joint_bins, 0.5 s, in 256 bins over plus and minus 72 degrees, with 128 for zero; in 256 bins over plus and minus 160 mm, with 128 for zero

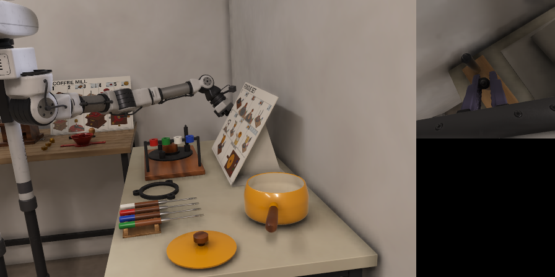R joints -55 81 69 40 87 66 42, 935 370 81, 59 -21 -78, -34 -94 0, 15. Torso joints 610. Base. Camera 626 -1205 445, 11 96 -25, 99 -12 -6

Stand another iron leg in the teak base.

106 129 134 170 137 127 91 16 128 128 128 128
